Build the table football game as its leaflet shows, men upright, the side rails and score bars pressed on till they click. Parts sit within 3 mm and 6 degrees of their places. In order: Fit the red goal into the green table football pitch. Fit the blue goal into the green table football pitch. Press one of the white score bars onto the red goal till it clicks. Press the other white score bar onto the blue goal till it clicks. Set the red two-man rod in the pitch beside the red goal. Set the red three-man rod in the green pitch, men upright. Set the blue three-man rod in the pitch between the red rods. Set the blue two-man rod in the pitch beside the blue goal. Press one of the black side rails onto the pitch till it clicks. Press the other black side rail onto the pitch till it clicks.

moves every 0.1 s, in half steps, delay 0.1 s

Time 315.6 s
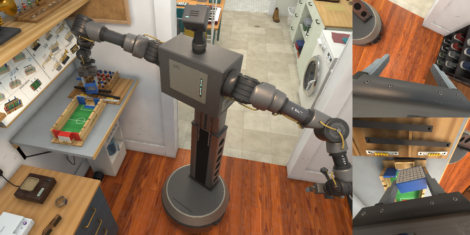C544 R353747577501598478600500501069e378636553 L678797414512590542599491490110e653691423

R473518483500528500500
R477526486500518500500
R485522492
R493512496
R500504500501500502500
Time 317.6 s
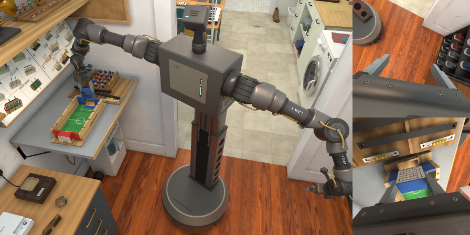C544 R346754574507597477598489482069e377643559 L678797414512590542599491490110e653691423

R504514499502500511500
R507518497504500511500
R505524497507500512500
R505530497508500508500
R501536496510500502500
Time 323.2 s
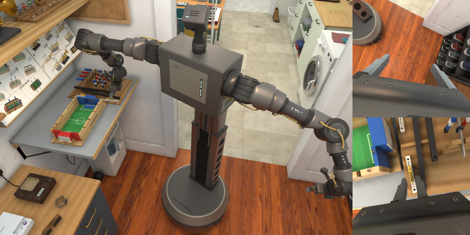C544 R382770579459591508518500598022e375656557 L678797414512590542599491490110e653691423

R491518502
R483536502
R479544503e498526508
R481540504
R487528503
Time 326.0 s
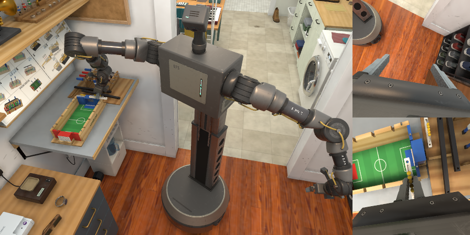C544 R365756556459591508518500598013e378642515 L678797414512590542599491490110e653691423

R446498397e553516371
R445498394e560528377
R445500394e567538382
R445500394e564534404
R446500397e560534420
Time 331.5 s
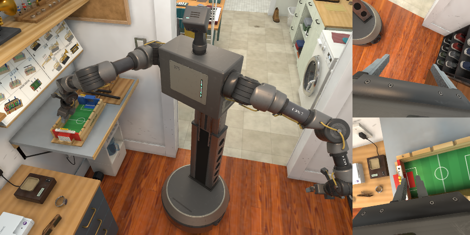C544 R333750505459591503518505598024e402654470 L678797414512590542599491490110e654691423

R499498617494502501500e436494577
R503500616500502502500e443496577
R503498616504502501500
R503502616506502499500
R503500618507502497500
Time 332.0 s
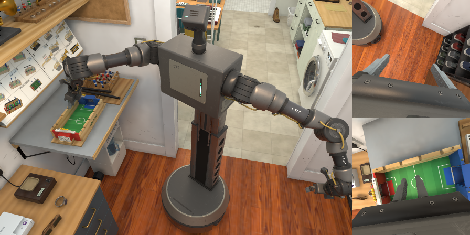C544 R333750534459591501520508598024e387653488 L678797414512590542599491490110e653691422

R503502618507502496500
R503502616508502494500
R503502618506502491500
R505504616503502486500
R504518612500502484500
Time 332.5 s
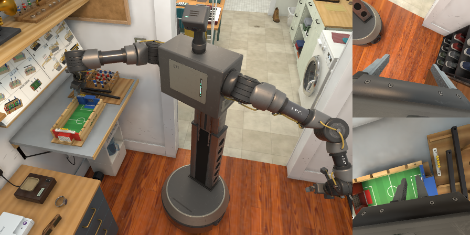C544 R334750564463593507521501598024e377656509 L678797414512590542599491490110e653691423

R500536603498502481500
R492562585496502481500
R488578561495502485500
R485574536
R490556516499500498500
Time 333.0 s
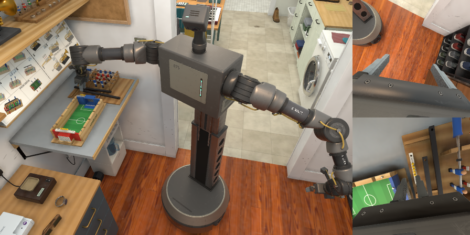C544 R333762587478597505523500597024e372665535 L678797414512590542599491490110e653691423

R493530503
R498512500
R500502498
hold
hold
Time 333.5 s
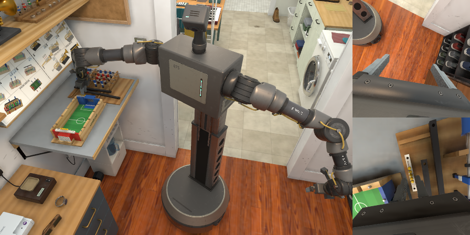C544 R332770590479598505523500597024e373671541 L678797414512590542599491490110e653691423

hold
R496520501
R493538503
R491548502
R491542504
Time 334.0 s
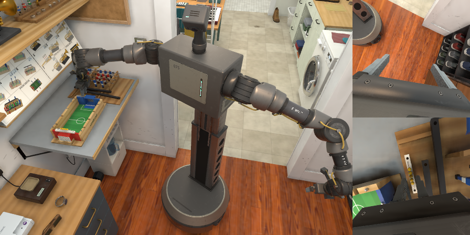C544 R331773590479598505523500597024e373674542 L678797414512590542599491490110e653691423

R493530503
R496514501
R499504498
hold
hold
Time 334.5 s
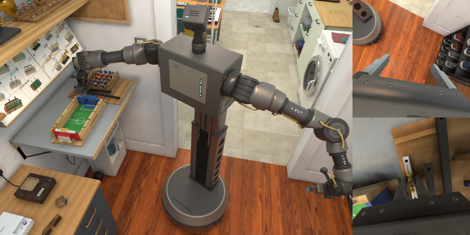C544 R329780590479598505523500597024e374679545 L678797414512590542599491490110e653691423

R500500500500500500476
hold
hold
hold
hold
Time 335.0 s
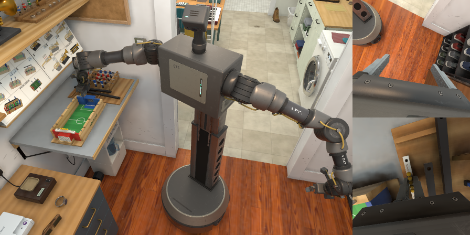C544 R329780590479598505523500597013e374679544 L678797414512590542599491490110e653691423

hold
R500474502
R502446500
R506416493500498500500
R515402481
R532408458500496500500
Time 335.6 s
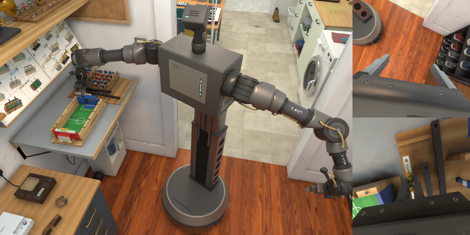C544 R330771590479598505523500597013e373672541 L678797414512590542599491490110e653691423

R551432434500494500500
R563464418500494498500e509464401
R563492416500496498500e513480409
R551514434
R535524457
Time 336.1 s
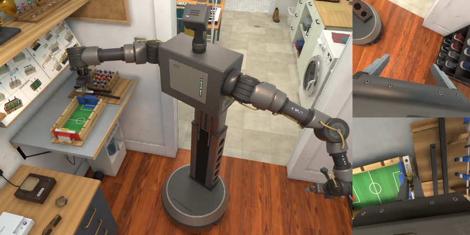C544 R342756574478598504519500598013e374660520 L678797414512590542599491490110e653691422

R517520481
R505514495
R500506502500498500500
hold
hold
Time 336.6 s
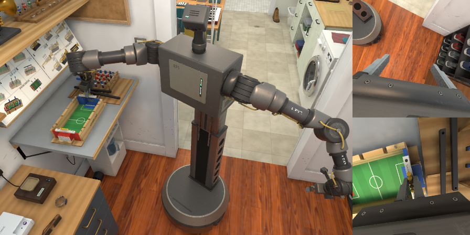C544 R346760569479598504518500598013e375662515 L678797414512590542599491490110e653691422

R500502500
R500506502
R500508502500498500500
R500508500
R500508500
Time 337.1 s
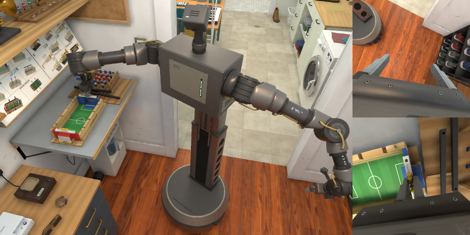C544 R346761569479598504517500598013e375663515 L678797414512590542599491490110e653691422

R500508500
R502510500
R502512500
R500510502
hold
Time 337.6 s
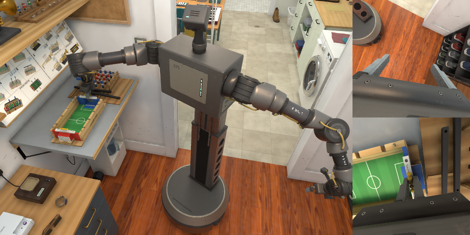C544 R347763569478598504517500599013e375664515 L678797414512590542599491490110e653691423

R498506501500500500500
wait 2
R498512501
R498520501
R498526501499500498500
R496532501
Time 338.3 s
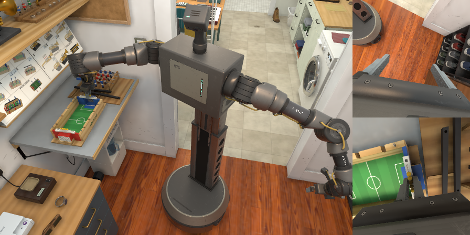C544 R347763569478597504517500599013e375665515 L679798414512590542599491490110e653691423

hold
R498530501
R498520501
R500508502500500498500
R500502502
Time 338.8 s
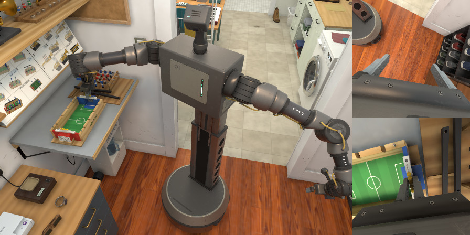C544 R347763569478597504517500599013e375665516 L679798414512590542599491490110e653691423

R500498502
R500496502
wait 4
R502498500
R502500500500500498511
hold
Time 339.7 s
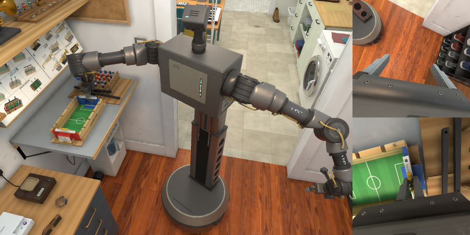C544 R346763569478597504517500599013e375664515 L678797414512590542599491490110e653691422

hold
hold
hold
hold
R499474504
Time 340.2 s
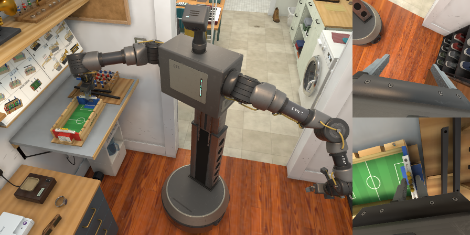C544 R347763569479598504517500599024e375665515 L678797414512590542599491490110e653691422

R501448513
R500438545501502502500
R500446580503504503500
R499464607503504503500
R497484616504502501500
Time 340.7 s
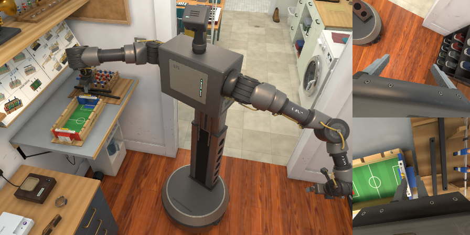C544 R346752577477597506518498598024e374658520 L678797414512590542599491490110e653691422

R496496620505502497500
R498498621502504492500
R501498615497504485500
R506500614492504480500
R507510609489504475500
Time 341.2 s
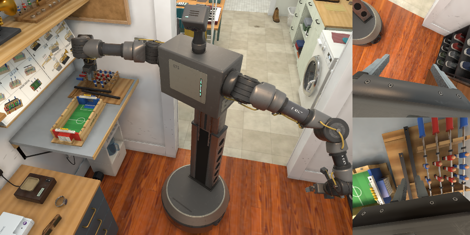C544 R346750607483598507521496598024e373659547 L678797414512590542599491490110e653691422

R507520600488504474500e554508673
R502528577492502482500
R499534547496500493500
R497526520
R499512504
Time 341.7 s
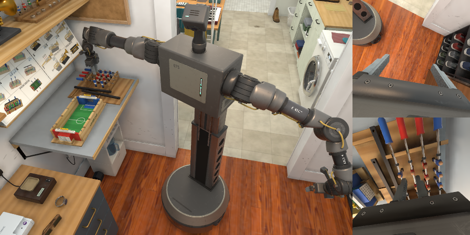C544 R347755629501600500523500597024e384663583 L678797415512590542599491490110e653691422

hold
hold
hold
R499500504
hold
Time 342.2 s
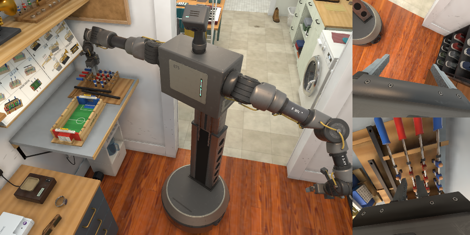C544 R347757629500600500522500597024e385664585 L678797414512590542599491490110e653691423

hold
hold
R500500498
R500500498
hold
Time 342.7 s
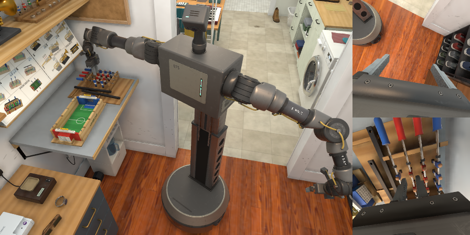C544 R347757629500600500522500597024e385664585 L678797414512590542599491490110e653691422

hold
R498522500
R498544500
R498556500
R500552502
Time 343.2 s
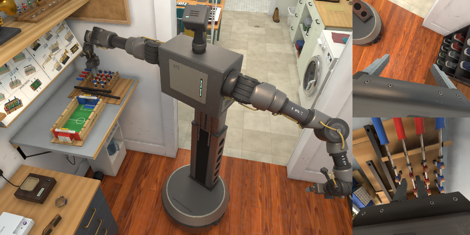C544 R347761629500600500522500597024e386666586 L678797414512590542599491490110e653691423

R500534502
R500514500
R500504498
hold
hold
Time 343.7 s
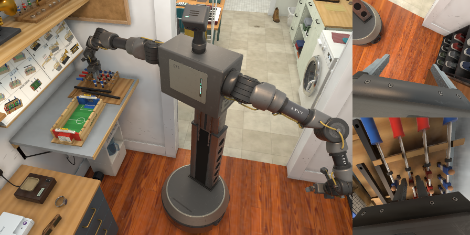C544 R347769629500600500522500597024e387669588 L678797414512590542599491490110e653691423

R500500502500500500476
hold
hold
hold
hold
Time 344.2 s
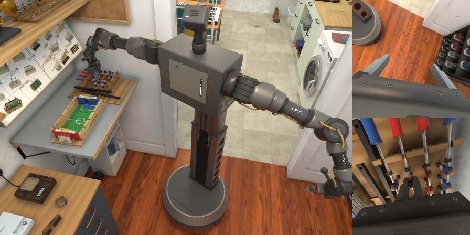C544 R347769629500600500522500597011e387669588 L678797414512590542599491490110e653691423

hold
R500476500502500500500
R500448498504500499500
R501418494513500497500
R503402486522500495500
R501400463524494495500e450444373
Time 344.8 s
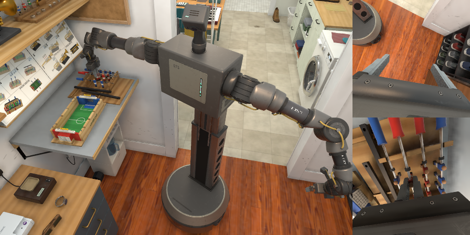C544 R347760629501600504522496597011e383665582 L678797414512590542599491490110e653691422

R500418440522484495500
R500450432517474496500
R500480438513466497500
R500496449511462498500
R498500456511462498500
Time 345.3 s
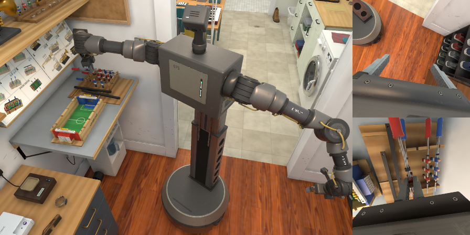C544 R347743616501598521506479598011e373657549 L678797414512590542599491490110e653691423

R496500456510462500500
R497500454510462500500
R497498454510462502500
R497498454510460502500
R497498454508462502500
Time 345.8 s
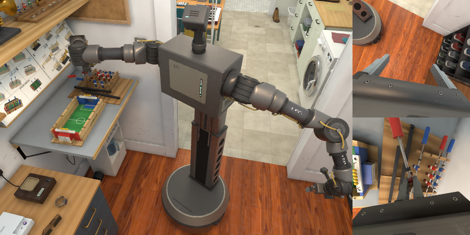C544 R346743604492595529473470592011e373662529 L678797414512590542599491490110e653691423

R497500454507462504500
R497500454507462504500
R497500452505460503500
R495500450503460503500
R495498450503460505500
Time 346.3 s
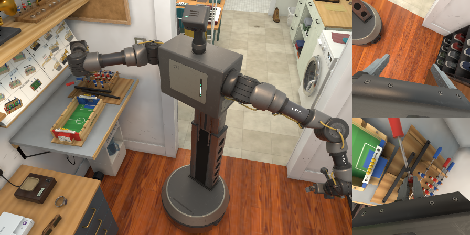C544 R345743593478593530445463575011e375666514 L678797414512590542599491490110e653691423

R497500452503460505500
R497500450503460503500
R497500450501462502500
R496498448501460502500
R496500448501460502500
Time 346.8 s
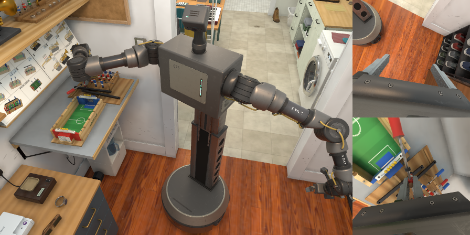C544 R344743580466591523424459550011e378667506 L678797414512590542599491490110e653691423

R498500448500460502500e504476491
R500500449500460502500e501458496
R498498448500460500500e500458498
R500500447500460500500e503466497
R498500446499460498500e501462502
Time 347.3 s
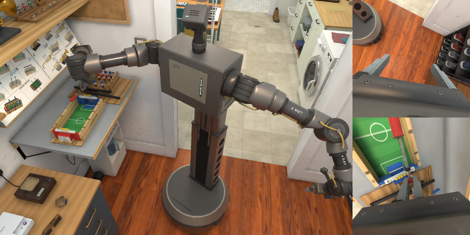C544 R344743566459591510412458520011e379661503 L678797414512590542599491490110e653691422

R498502446499460498500e501466502
R500502449499460498500e501464506
R500504449500460498500e503460507
R500504449501460496500
R500504449501460496500e501484502
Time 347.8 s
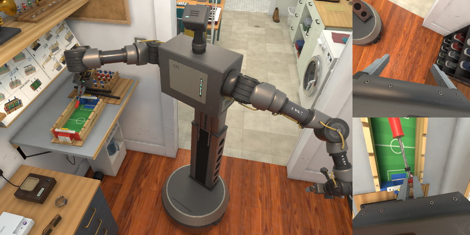C544 R343743553459591495410459488011e380652503 L678797414512590542599491490110e653691423

R500504449499460496500e501476504
R499506451501460494500e501480504
R499510451501460494500e503494495
R499508451503460495500e505504487
R499510451503462495500e506506483
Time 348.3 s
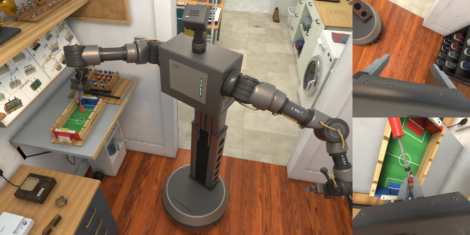C544 R343745540468593483418463457011e380648503 L678797414512590542599491490110e653691422

R499510451503462495500e505502487
R499510451505460495500e506488491
R499510452506460493500e507490489
R498510454506460493500e508500481
R500512457508462494500
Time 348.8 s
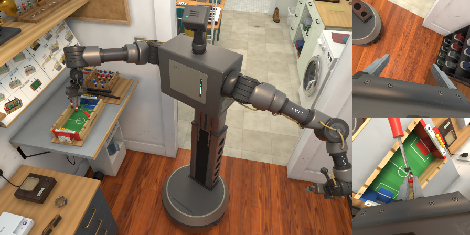C544 R343748527479595477436469429011e382647500 L678797414512590542599491490110e653691423

R500512457510462494500
R500510457512462495500
R498510456514462493500
R498512454516464493500
R497518450518466494500
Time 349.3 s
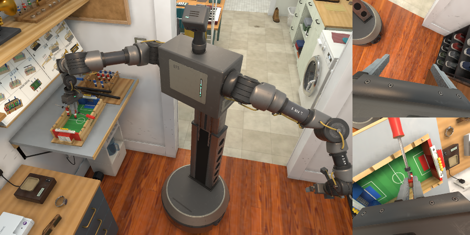C544 R343751516492598481462480410011e385652492 L678797414512590542599491490110e653691423

R497534444522472495500
R495550441524480495500
R497558460517490496500
R498552481511498498500
R498534500504500499500
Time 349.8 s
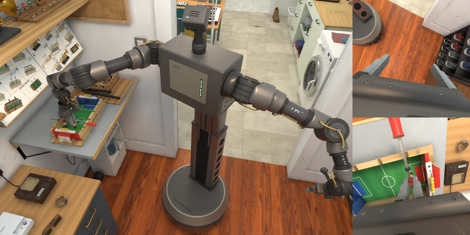C544 R342760503500600498482498402011e391662481 L678797414512590542599491490110e653691423

R500516502
hold
hold
hold
R500498500
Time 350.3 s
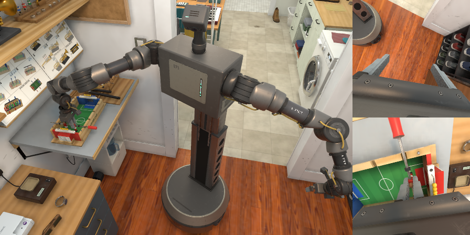C544 R342765503500600500482500402011e391666481 L678797414512590542599491490110e653691423

hold
hold
hold
R499500504
hold
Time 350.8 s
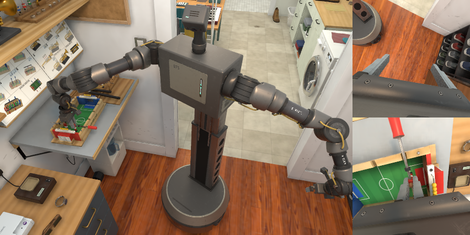C544 R342765503500600500482500402011e391666481 L678797414512590542599491490110e653691423

hold
hold
R500506502
R497512503500500502500
R497514503
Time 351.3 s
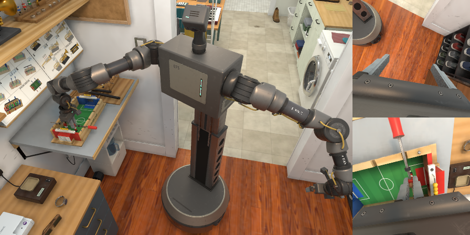C544 R342766504500600500482500402011e391666482 L678797414512590542599491490110e653691423

R500512500
R500510500
R501510502
hold
hold
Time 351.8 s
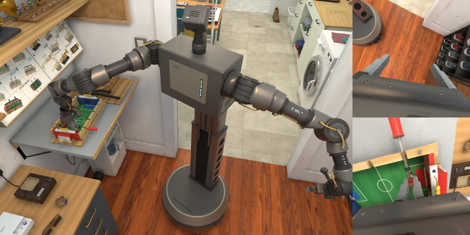C544 R342768504500600500482500402011e390669482 L678797414512590542599491490110e653691423

R500502502502500500511
hold
hold
hold
hold
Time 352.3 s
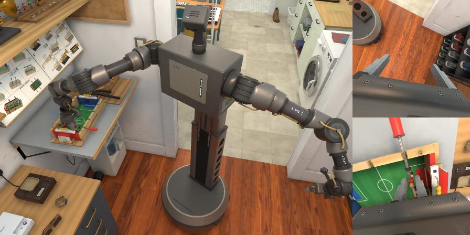C544 R342769504500600500482500402022e390669482 L678797414512590542599491490110e653691423

hold
hold
hold
R500500498
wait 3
R500474502
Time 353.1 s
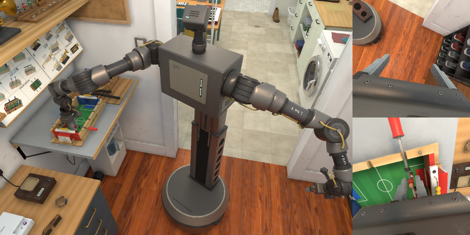C544 R342769504499600501482500402022e391669482 L678797414512590542599491490110e653691423

R501446506500502502500
R501424523497512505500
R504426542496524507500
R504444554495534511500
R503466556497538514500
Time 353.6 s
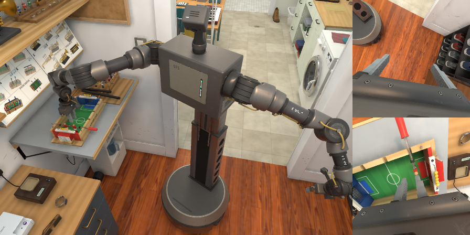C544 R342754509495600499472497404022e391660481 L678797414512590542599491490110e653691423

R501484556497538514500
R500490551495538511500
R500494551495538511500e487482522
R502496552493538513500e487484522
R504498554493538513500
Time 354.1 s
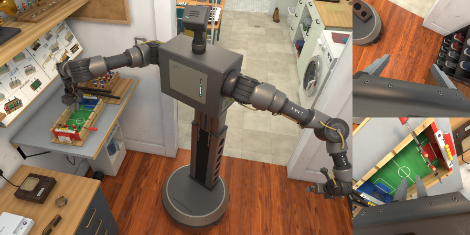C544 R342750523483599498442489419022e390654483 L678797414512590542599491490110e653691423

R504498554493538513500
R502498554495538511500
R502500554493538511500
R502500552493538511500
R503498556493540511500
